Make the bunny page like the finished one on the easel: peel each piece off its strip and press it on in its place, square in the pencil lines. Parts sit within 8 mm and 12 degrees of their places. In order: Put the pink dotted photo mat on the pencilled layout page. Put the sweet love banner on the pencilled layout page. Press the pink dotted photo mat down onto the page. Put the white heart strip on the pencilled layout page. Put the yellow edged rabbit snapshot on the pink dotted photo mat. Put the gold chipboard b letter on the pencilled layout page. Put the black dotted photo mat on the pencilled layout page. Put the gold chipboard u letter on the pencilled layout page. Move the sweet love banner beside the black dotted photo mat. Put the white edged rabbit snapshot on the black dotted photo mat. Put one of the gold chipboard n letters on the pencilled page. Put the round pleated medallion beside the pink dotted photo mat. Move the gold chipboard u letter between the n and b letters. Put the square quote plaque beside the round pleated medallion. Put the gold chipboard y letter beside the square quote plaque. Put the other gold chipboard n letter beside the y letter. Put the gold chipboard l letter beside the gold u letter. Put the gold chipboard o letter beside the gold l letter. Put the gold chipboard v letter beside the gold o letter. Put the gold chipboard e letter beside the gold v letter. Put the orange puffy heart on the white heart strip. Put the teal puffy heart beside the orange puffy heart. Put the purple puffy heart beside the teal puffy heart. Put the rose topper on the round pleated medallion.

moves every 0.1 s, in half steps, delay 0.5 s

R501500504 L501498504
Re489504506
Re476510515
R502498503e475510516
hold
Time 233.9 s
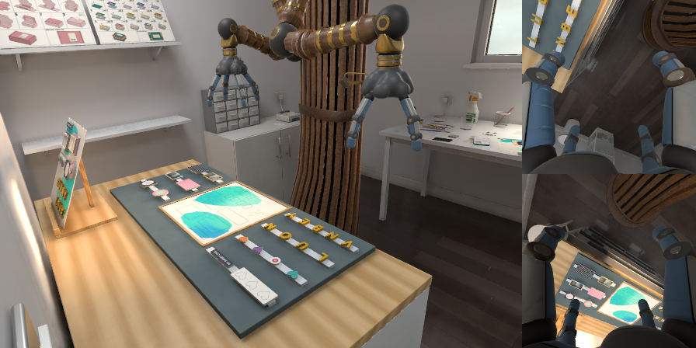C522 R467556605500600500543500410195t500390679i609500679m500609679r391500679e541510675 L580565465500600500457500590195t500610679i610500679m500390679r390500679e520500550

hold
L501498502
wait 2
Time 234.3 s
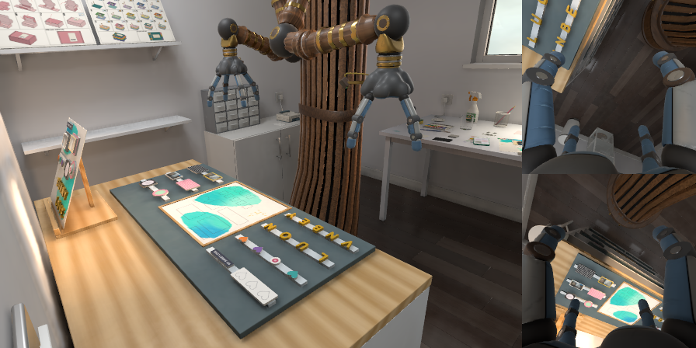C522 R467556605500600500543500410195t500390679i609500679m500609679r391500679e538512677 L580566465500600500457500590195t500610679i610500679m500390679r390500679e520500551

hold
B500501501
B502506502
B505514505
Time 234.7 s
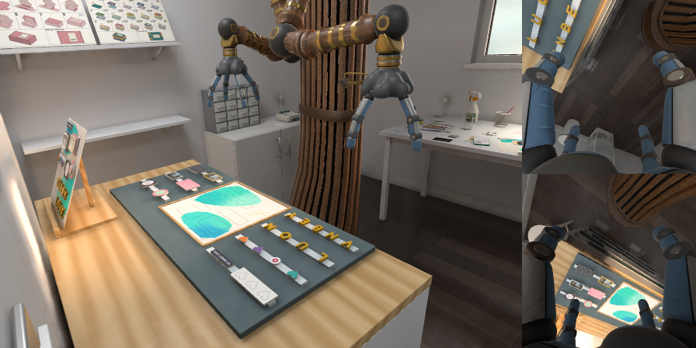C522 R467556605500600500543500410195t500390679i609500679m500609679r391500679e537512678 L580565465500600500457500590195t500610679i610500679m500390679r390500679e520500550

B507523509
B509530512
B511536514
B513542516
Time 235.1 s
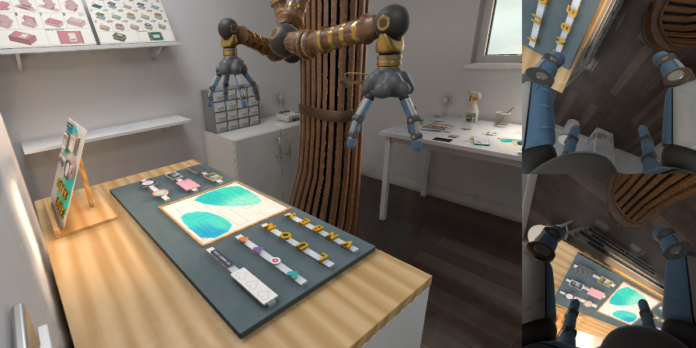C522 R468556604500600500544500410195t500390679i609500679m500609679r391500679e537512677 L581565464500600500456500590195t500610679i610500679m500390679r390500679e521500549

B514547518
B515550519
B515551520
B516552521
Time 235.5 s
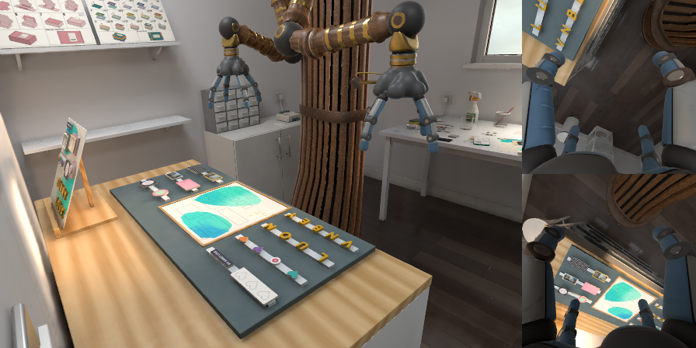C522 R472556585500600500547500412195t500390679i609500679m500609679r391500679e538512663 L591565450500600500453500588195t500610679i610500679m500390679r390500679e526500535

B516552521
B516552520
B514549519
B513545517
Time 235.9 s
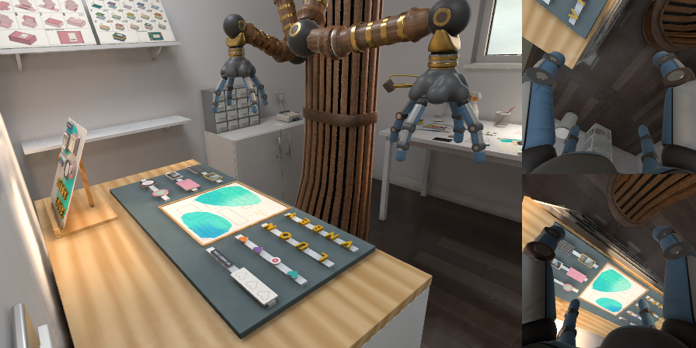C522 R479556561500600500552500414195t500390679i609500679m500609679r391500679e542512640 L604566433500600500448500586195t500610679i610500679m500390679r390500679e537500512

B512540516
B511534514
B509528511
B507521507
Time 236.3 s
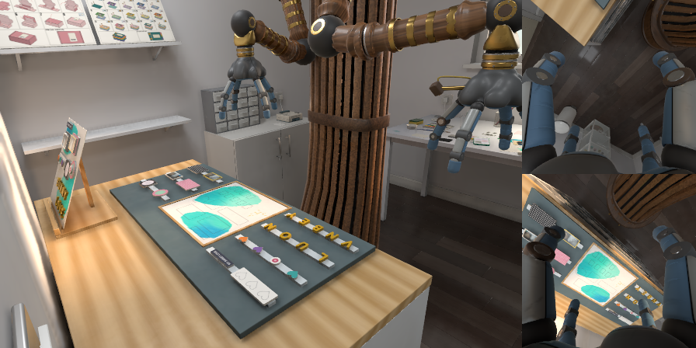C522 R489556533500600500557500418195t500390679i609500679m500609679r391500679e547512616 L622566413500600500443500582195t500610679i610500679m500390679r390500679e550500488

B504513505
hold
hold
hold
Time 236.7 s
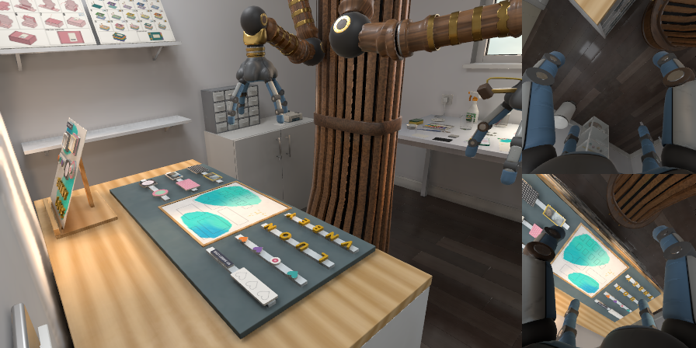C522 R497556513500600500560500420195t500390679i609500679m500609679r391500679e551512600 L635566399500600500440500580195t500610679i610500679m500390679r390500679e559500472

hold
R502500499
hold
hold
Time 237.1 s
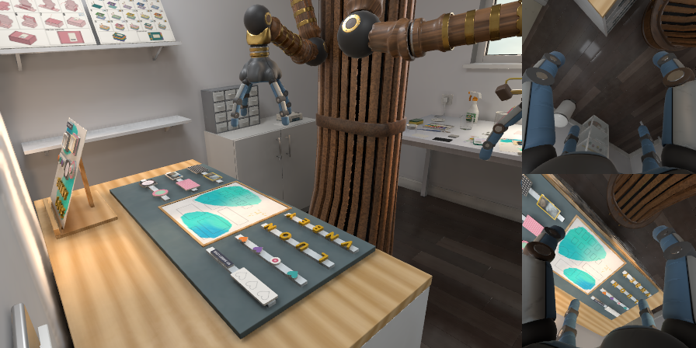C522 R498556511500600500561500421195t500390679i609500679m500609679r391500679e552512597 L637565397500600500439500579195t500610679i610500679m500390679r390500679e561500469

hold
hold
hold
hold
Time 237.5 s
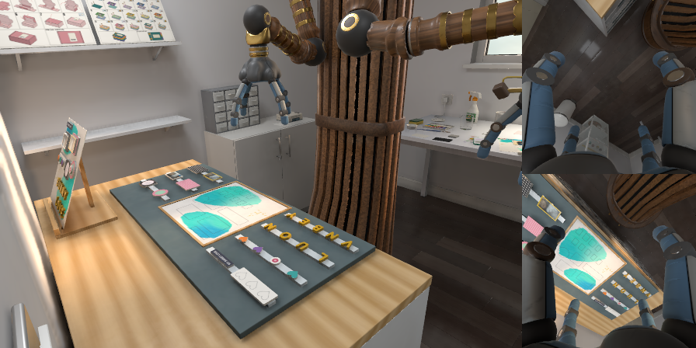C522 R498556511500600500561500421195t500390679i609500679m500609679r391500679e551512596 L637565398500600500439500579195t500610679i610500679m500390679r390500679e561500469

hold
Re494508496 Le499504494
hold
Re495514494 Le499510494
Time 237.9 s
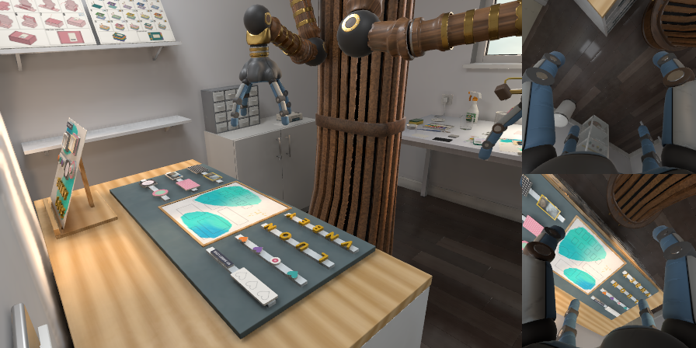C522 R498556511500600500561500421195t500390679i609500679m500609679r391500679e552512597 L637565397500600500439500579195t500610679i610500679m500390679r390500679e561500469

Re494518492 Le499514494
R500498504e492522493 L500496504e499518494
R500496504e492522493 Le498516492
Re495522489 Le498518490
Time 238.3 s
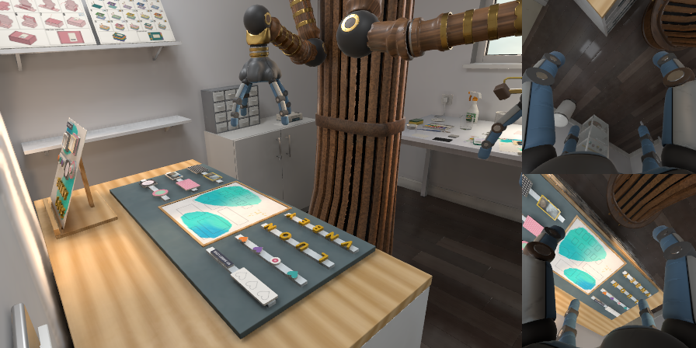C522 R498556511500600500561500421195t500390679i609500679m500609679r391500679e551513596 L637566397500600500439500579195t500610679i610500679m500390679r390500679e561501468

Re510520480 Le499520489
Re537512465 Le499522489
Re552506456 Le499524487
Re553504453 Le499524487
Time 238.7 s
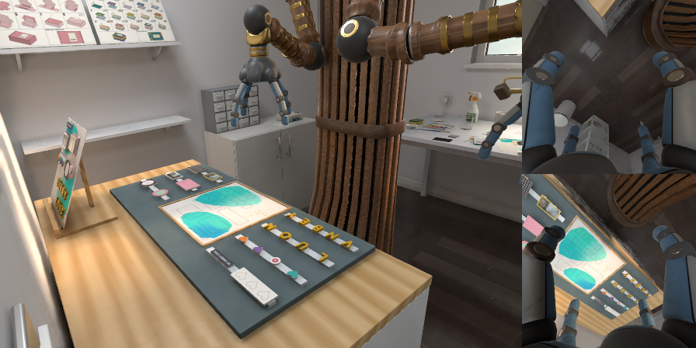C522 R498555511500600500561500421195t500390679i609500679m500609679r391500679e550517595 L637565397500600500439500579195t500610679i610500679m500390679r390500679e560504467

Re549502453 Le499526487
Re545502455 Le499526487
Re541502455 Le500526485
Re537504456 Le500526485
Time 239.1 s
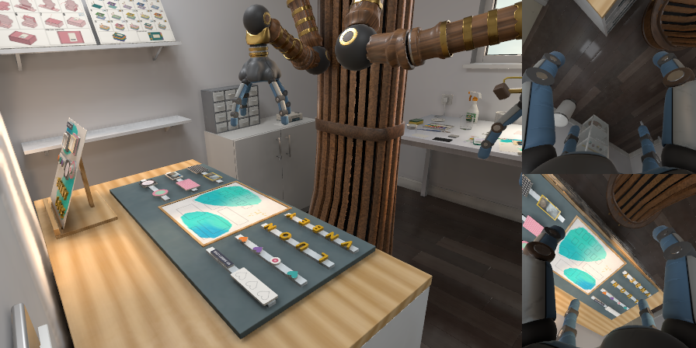C522 R498556511500600500561500421195t500390679i609500679m500609679r391500679e557520589 L637565397500600500439500579195t500610679i610500679m500390679r390500679e560509466

Re533504458 Le500526485
Re532502459 Le500526485
Re528502461 Le501526482
Re524504462 Le501524482
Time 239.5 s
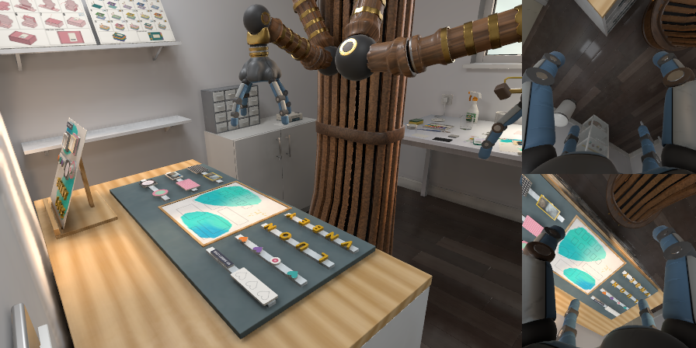C522 R498555511500600500561500421195t500390679i609500679m500609679r391500679e567521580 L637565397500600500439500579195t500610679i610500679m500390679r390500679e559515464

Re522504466 Le501524484
Re520502467 Le502522486
Re517502470 Le501520484
R501500502e513502472 Le501518484
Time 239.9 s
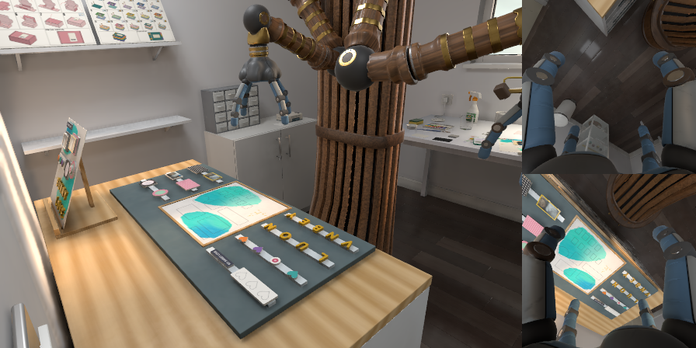C522 R498555511500600500561500421195t500390679i609500679m500609679r391500679e574522571 L637565397500600500439500579195t500610679i610500679m500390679r390500679e559521461

Re512502474 Le502518486
Re511502477 Le501516488
Re509502481 L502500504e501514488
Re508502483 Le502512490
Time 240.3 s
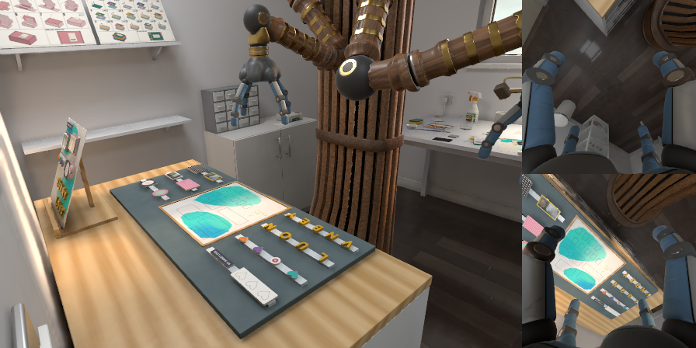C522 R498555511500600500561500421195t500390679i609500679m500609679r391500679e579523565 L637565397500600500439500579195t500610679i610500679m500390679r390500679e559526458

Re507500486 Le500510491
hold
Re502500490 Le498500490
R500502504
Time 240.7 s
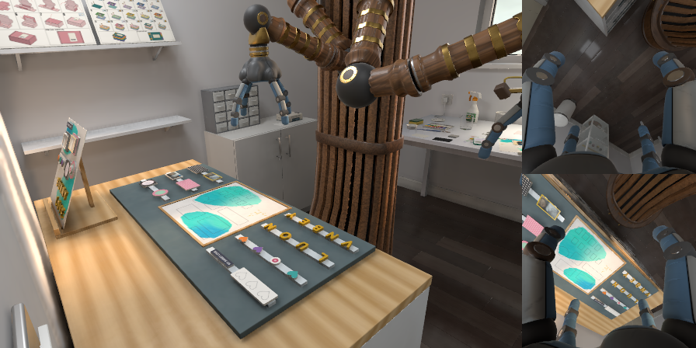C522 R498555511500600500561500421195t500390679i609500679m500609679r391500679e581523560 L637565397500600500439500579195t500610679i610500679m500390679r390500679e559530456

hold
hold
hold
E496499
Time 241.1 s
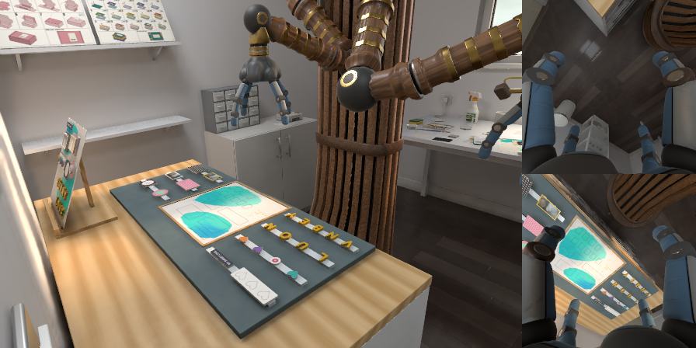C522 R498555511500600500561500421195t500390679i609500679m500609679r391500679e582523558 L637565397500600500439500579195t500610679i610500679m500390679r390500679e559532455

E476495
E445489
E417483
E405481
E416483
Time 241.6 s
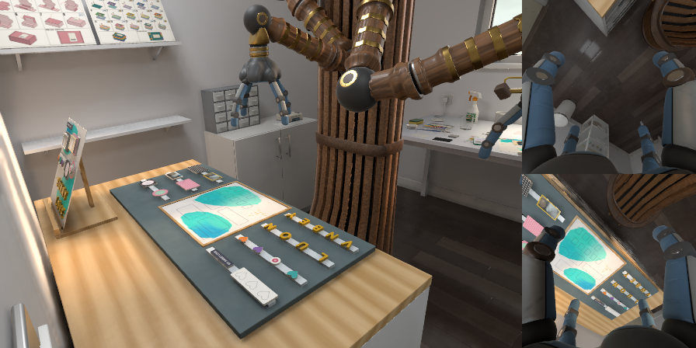C522 R498556511500600500561500421195t500390679i609500679m500609679r391500679e583524558 L637565397500600500439500579195t500610679i610500679m500390679r390500679e559532455

E445489
hold
hold
hold
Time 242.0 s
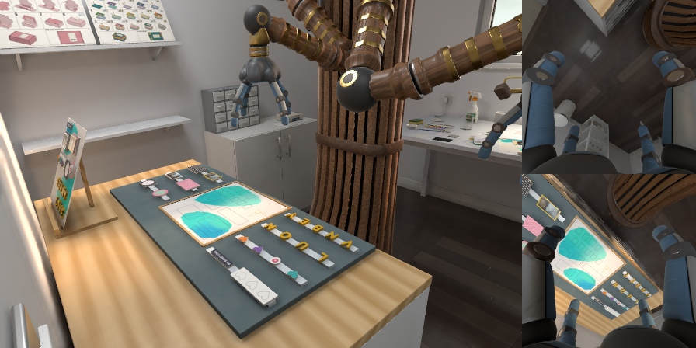C522 R498556511500600500561500421195t500390679i609500679m500609679r391500679e583524558 L637565397500600500439500579195t500610679i610500679m500390679r390500679e559532455

hold
hold
hold
hold
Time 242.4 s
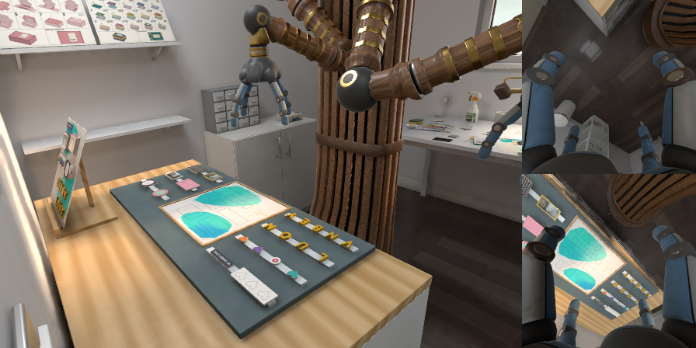C522 R498556511500600500561500421195t500390679i609500679m500609679r391500679e583524558 L637565397500600500439500579195t500610679i610500679m500390679r390500679e559532455

Li506500498r494500498
Li516500493r484500493
Li526500486r474500486
Li528500483r472500483
hold
Li511500491r489500491
hold
Li503500497r497500497
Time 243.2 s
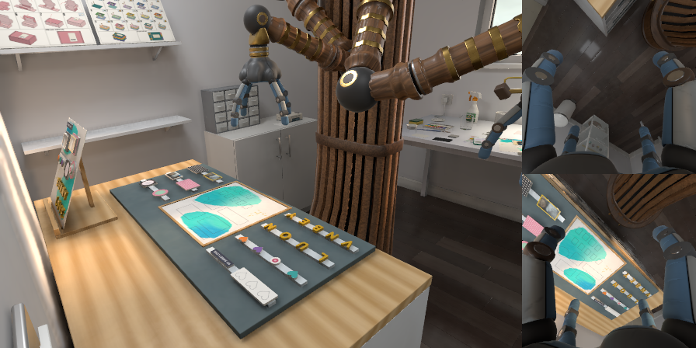C522 R498556511500600500561500421195t500390679i609500679m500609679r391500679e583524558 L637565397500600500439500579195t500610679i620500675m500390679r380500675e559532455

Li505500496r495500496
Ri506500498r494500498
Ri516500493r484500493 Li503500497r497500497
Ri524500488r476500488
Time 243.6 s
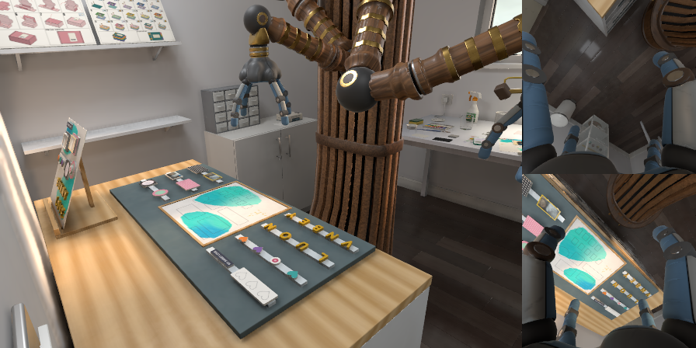C522 R498556511500600500561500421195t500390679i609500679m500609679r391500679e583524558 L637565397500600500439500579195t500610679i643500660m500390679r357500660e558532455

Ri528500482r472500482
Ri519500487r481500487
Ri513500490r487500490
hold
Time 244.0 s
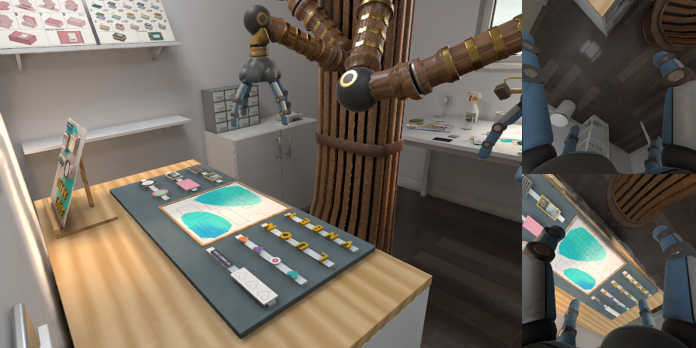C522 R498556511500600500561500421195t500390679i616500677m500609679r384500677e583524558 L637565397500600500439500579195t500610679i646500657m500390679r354500657e559532455

hold
R500498503
L502498501
L506498499498500499500
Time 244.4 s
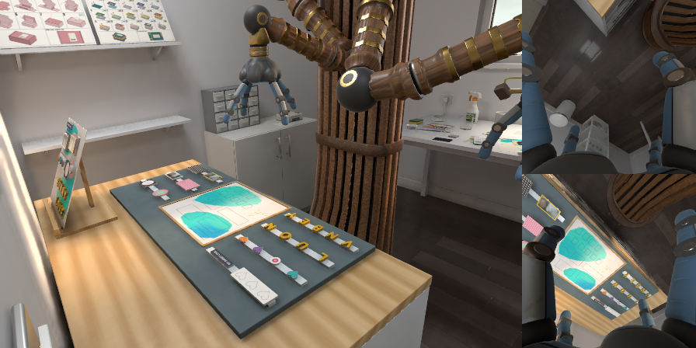C522 R498556511500600500561500421195t500390679i641500661m500609679r359500661e583524558 L637565397500600500439500579195t500610679i646500657m500390679r354500657e559532455

L510496497497500498500e510506497
L516494495496500495500e517512501
L523492490495500494500e523512503
L525492487493502492500e526512505
L528494486493502492500e532516507
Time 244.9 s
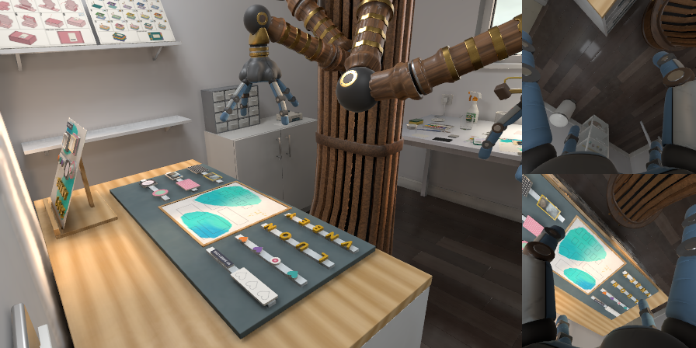C522 R498556511500600500561500421195t500390679i646500658m500609679r354500658e582524558 L638565397500600500439500579195t500610679i646500657m500390679r354500657e559532454

L531494483493502492500e537520511
L532494482492502491500e540522513
L532496482490502490500e541524519
L531500483490504490500e545528524
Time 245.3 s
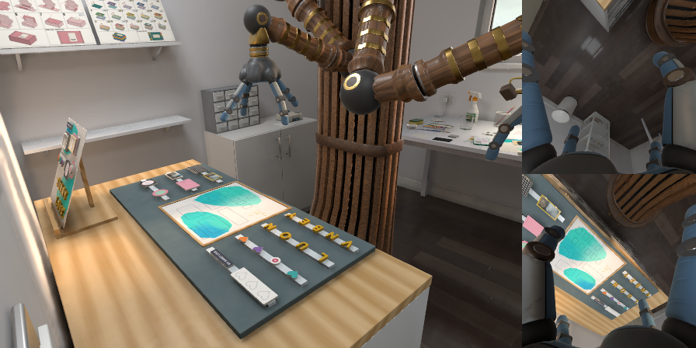C522 R498556511500600500561500421195t500390679i646500658m500609679r354500658e582524558 L642564394504600497439505579195t500610679i646500657m500390679r354500657e563534455

L528504483492504491500e549528528
L524510485492506491500e548528532
L518516486493506492500e549528538
L510524490494506495500e550530543
